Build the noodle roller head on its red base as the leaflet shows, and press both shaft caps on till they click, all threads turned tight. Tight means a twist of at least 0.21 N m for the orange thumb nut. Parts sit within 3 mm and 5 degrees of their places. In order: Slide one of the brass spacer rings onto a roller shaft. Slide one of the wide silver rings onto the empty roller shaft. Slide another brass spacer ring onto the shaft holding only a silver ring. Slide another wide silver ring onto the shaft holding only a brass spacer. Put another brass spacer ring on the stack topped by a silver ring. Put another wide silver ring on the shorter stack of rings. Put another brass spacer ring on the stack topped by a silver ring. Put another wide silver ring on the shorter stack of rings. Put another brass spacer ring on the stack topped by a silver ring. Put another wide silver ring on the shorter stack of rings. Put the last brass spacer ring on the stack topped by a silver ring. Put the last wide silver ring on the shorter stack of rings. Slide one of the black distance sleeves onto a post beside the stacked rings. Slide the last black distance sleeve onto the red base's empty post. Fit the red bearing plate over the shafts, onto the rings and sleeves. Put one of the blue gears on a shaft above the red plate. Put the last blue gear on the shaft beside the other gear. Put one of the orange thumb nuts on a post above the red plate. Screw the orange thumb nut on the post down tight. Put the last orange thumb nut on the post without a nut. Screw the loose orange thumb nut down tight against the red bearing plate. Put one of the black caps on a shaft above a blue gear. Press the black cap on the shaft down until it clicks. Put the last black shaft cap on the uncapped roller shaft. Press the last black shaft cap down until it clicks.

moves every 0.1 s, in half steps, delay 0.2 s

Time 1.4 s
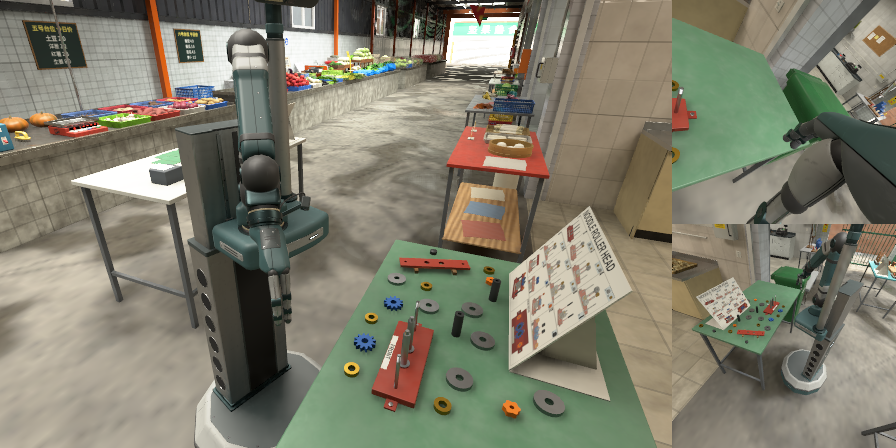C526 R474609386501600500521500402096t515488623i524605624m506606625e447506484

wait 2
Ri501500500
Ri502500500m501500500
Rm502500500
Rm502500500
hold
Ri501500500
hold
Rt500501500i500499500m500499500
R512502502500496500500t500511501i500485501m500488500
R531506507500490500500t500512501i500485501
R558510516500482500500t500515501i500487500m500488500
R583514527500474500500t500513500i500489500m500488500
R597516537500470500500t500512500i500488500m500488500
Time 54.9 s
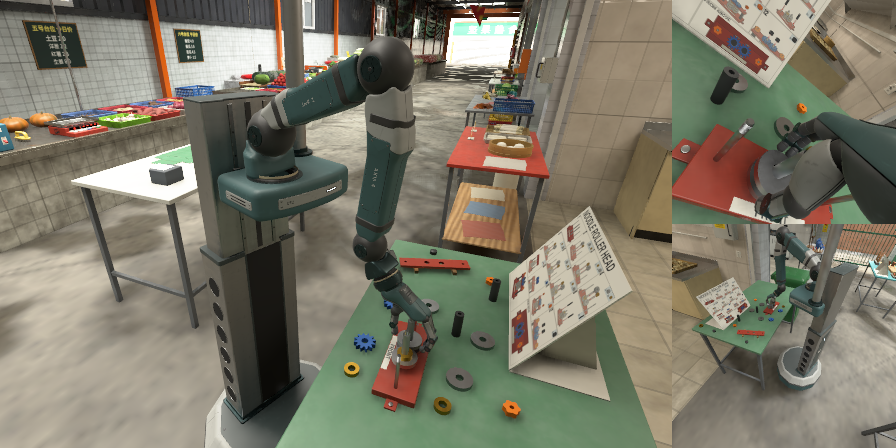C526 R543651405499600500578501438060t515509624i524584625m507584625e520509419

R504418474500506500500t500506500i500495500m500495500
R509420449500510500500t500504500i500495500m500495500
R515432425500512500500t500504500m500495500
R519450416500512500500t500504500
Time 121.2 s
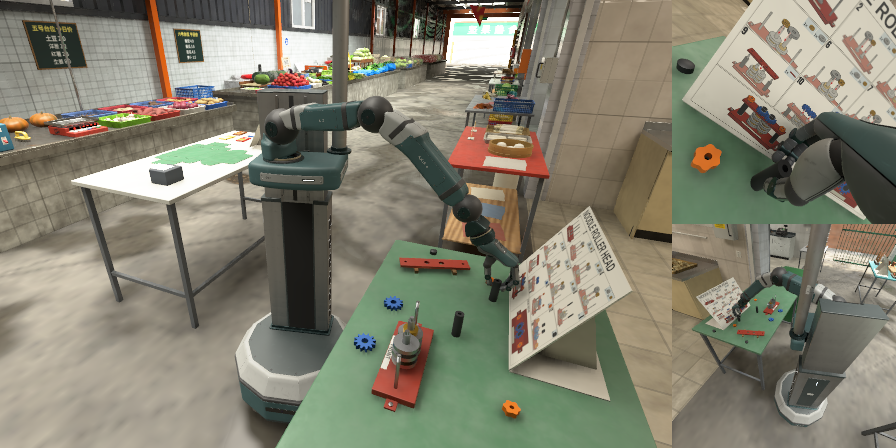C526 R613650458500600501585501448018t516530625i524562625m506563625e527544506

Rt501514496i499494498m500494497
Rt502519494i499491497m499491496
R498490500
R492472497t501515495
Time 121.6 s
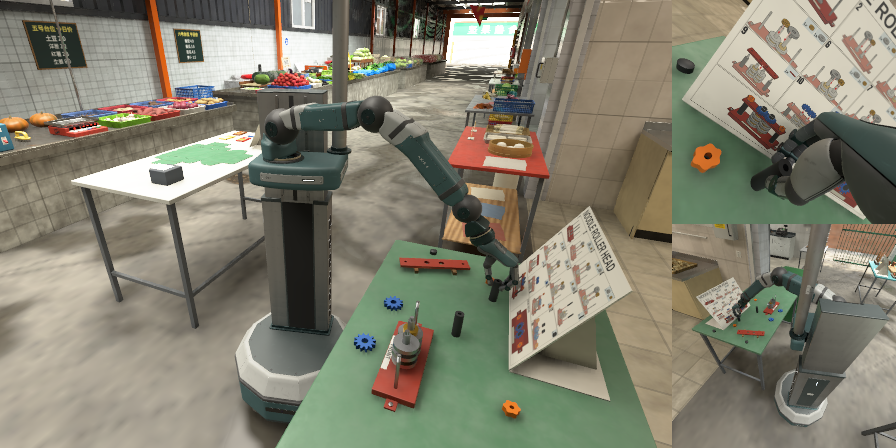C526 R613651458500600501585501448014t516533624i523561625m507562625e527544506

R474460485500504500500i499493498m500492497
R448458471500508500500t501514496
R428460459500512500500t501513496
R417462451500514500500t501512496i499494498m500493497
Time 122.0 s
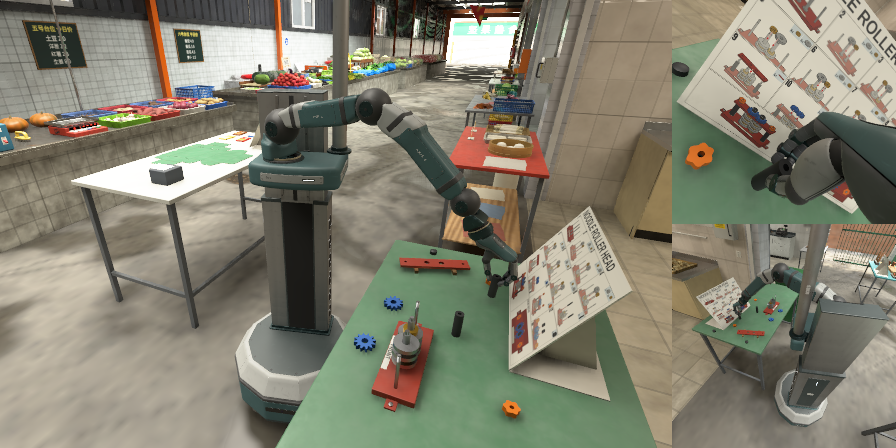C526 R607644455500600500584500445013t516533624i524560625m506562625e523536505

R414464448500514500500m499494498
R412464448500516502500t500511497i499495499
R410464446502516502500t500510497
R410464446500516502500
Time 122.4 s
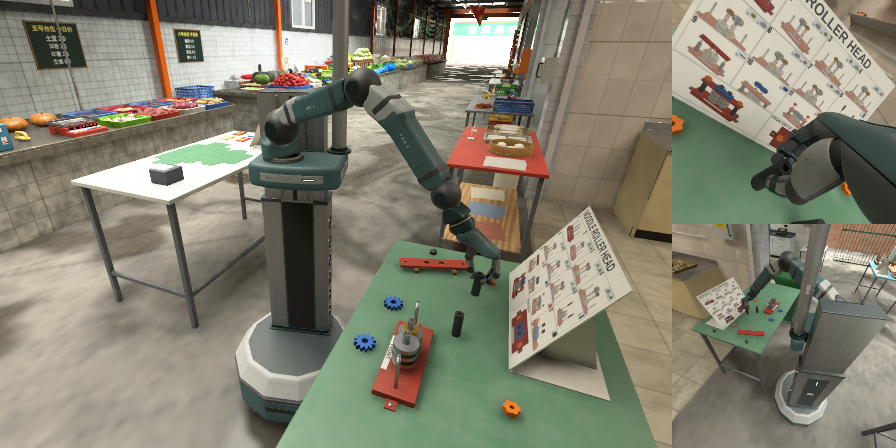C526 R590636445500600500577500436013t515533624i524560625m506562625e514524501

R410464446500516500500t500509497i499496498m500495498
R410464446500518500500
R410464446502518500500t500508498
R410464446502518502500t501509497i500496499
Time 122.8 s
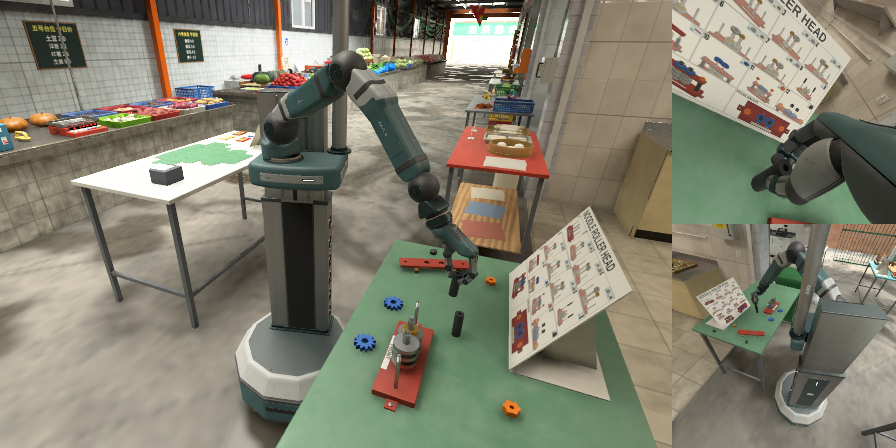C526 R571628434501600500569500427014t515532624i523560625m506562625e504515498

R416468449500516502500t501511497i500495499m500494498
R428474457500514502500t501512497
R447484468500510500500
R469500480500506500500
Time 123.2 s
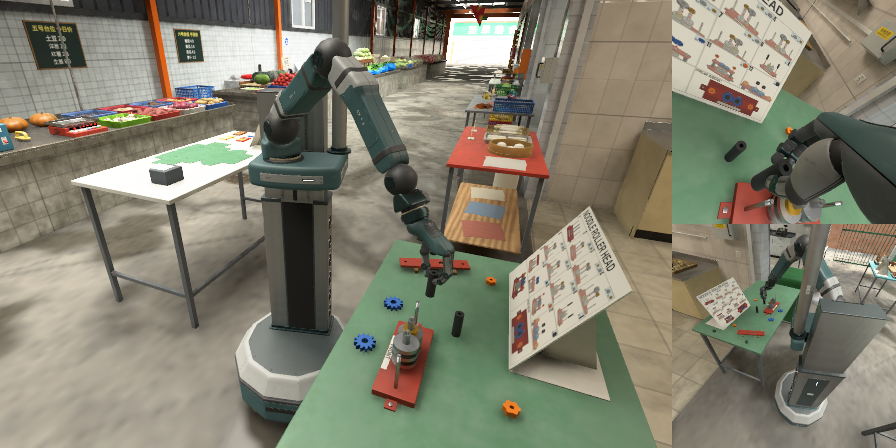C526 R556622425500600500560500420013t515533624i524560625m506562625e497510497

R486506489t500510497
R493504495t500508498
Rt500507498i499496499m500495498
R498500500500500500500
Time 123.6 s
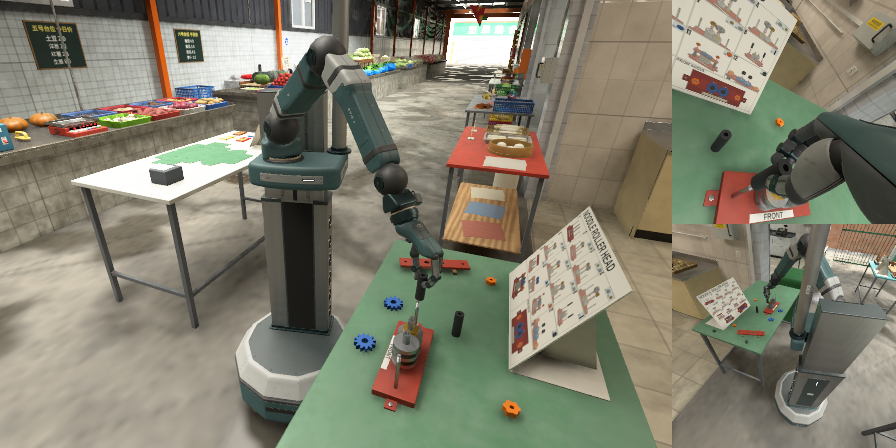C526 R550622421500600500557500418013t515533624i524560625m506562625e494508495

Rt500507498i499497499m500496498
R500504500t500506498i499498499
R500512502m500497499
R500516502
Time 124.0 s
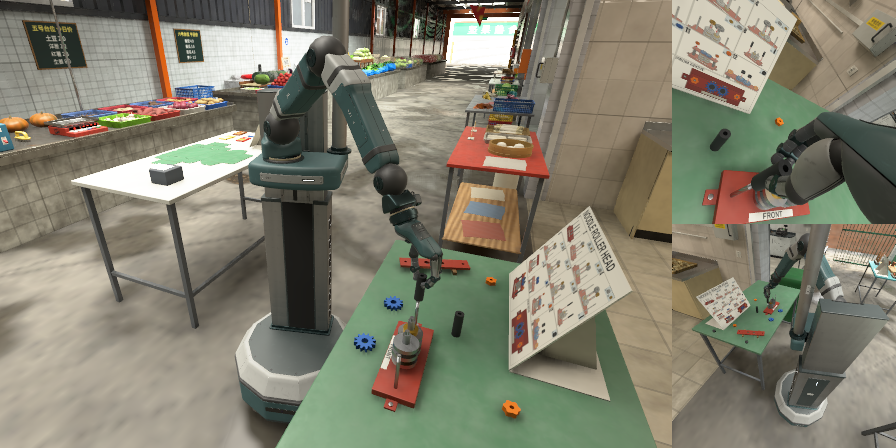C526 R550622421500600500557500418014t515532624i524560625m506562625e493509495

R500518502t501509498i500496499m500496499
R500514500t501510497m500494498
Ri499495499
hold
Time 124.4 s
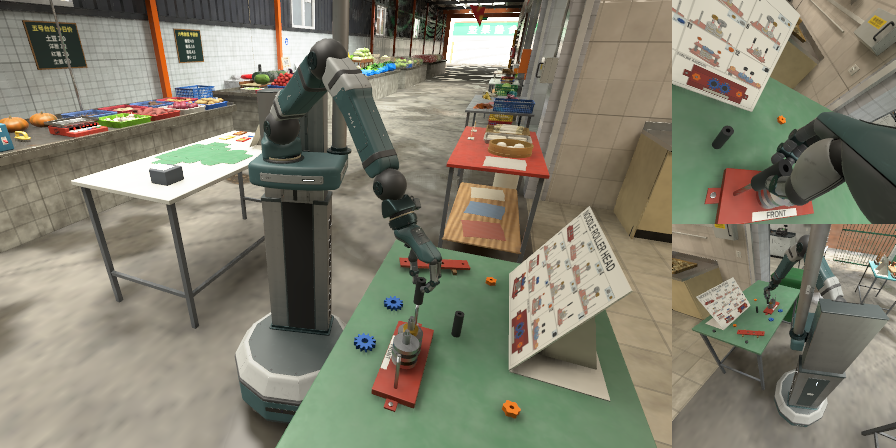C526 R550625422500600501557500418014t515532624i524560625m506562625e494510494

Rt501509498
hold
R498508500t501508498i500496499m500495498
R500522500i500497499m500496499
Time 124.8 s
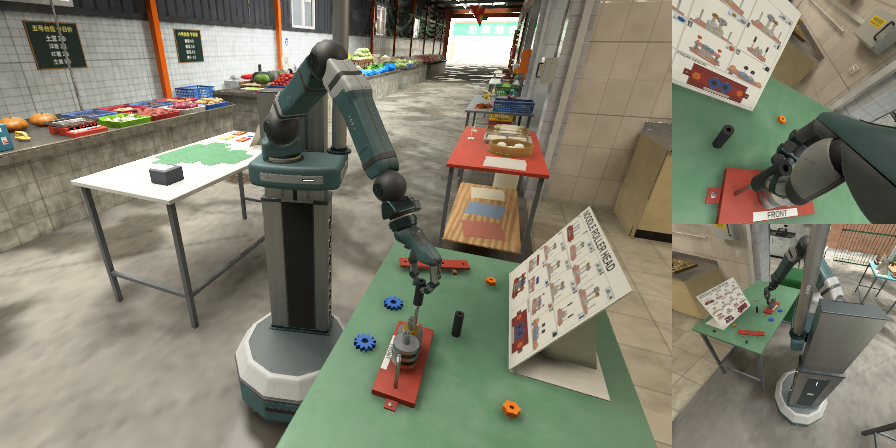C526 R550626422500600500557500418014t515532624i523560625m507562625e494511494

R500542500t500507498m500497499
R500562500t500506498i499498499
R500570500t500505499
R500566500
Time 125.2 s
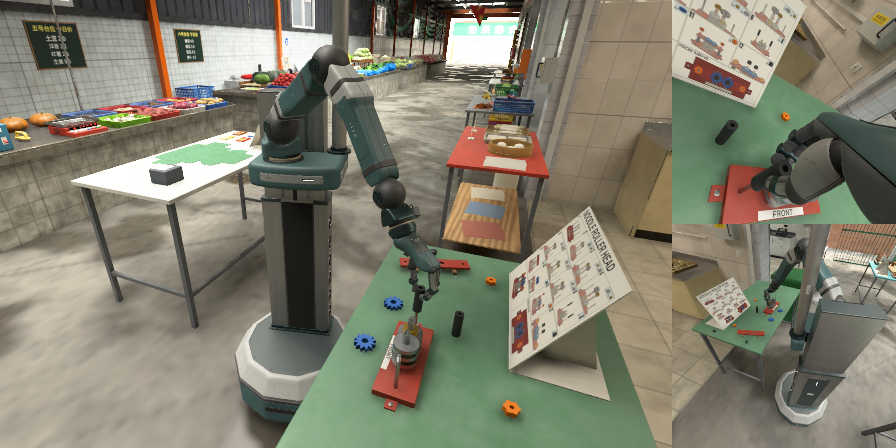C526 R550632421500600500557500418014t515532624i524560625m507562626e496513492

R500552502t500503500i500499500m500499500
R500538502t500501500i501500500m500501500
R500522500t500498499i500502500m500503500
Rt500496499i500504500m500504500
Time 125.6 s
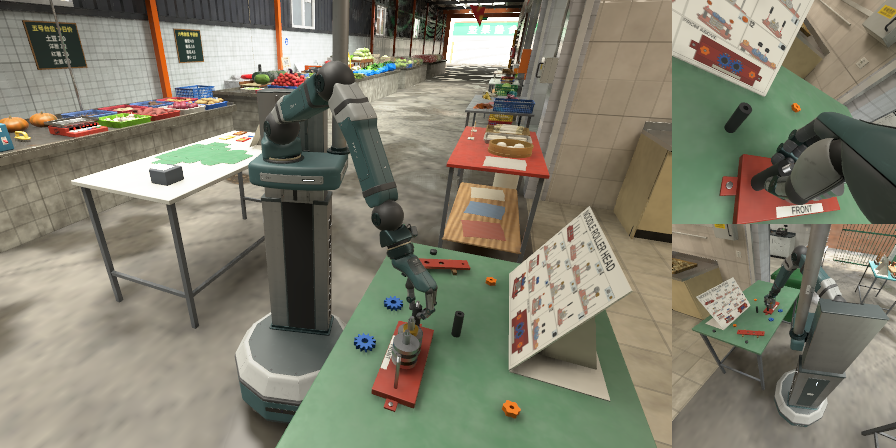C526 R550646422500600501557501418016t515531625i524560625m507562626e499523487

Rt500494500i500507500m500506500
Rt500496500m500504500
Ri500504500
R502490502t500498500i500504500m500502500
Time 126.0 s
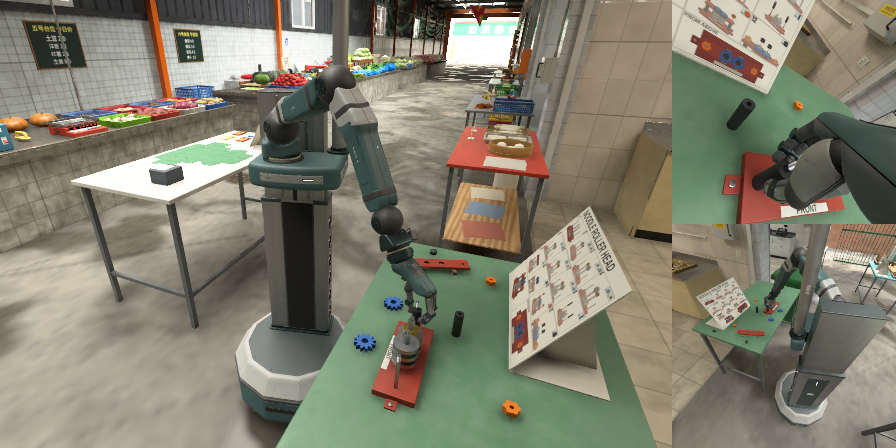C526 R550647422500600500557500418026t515526624i524566625m507568625e499524487

R505476505500498500500
R520472516500494500500
R540480529500490500500
R561488535500488500500
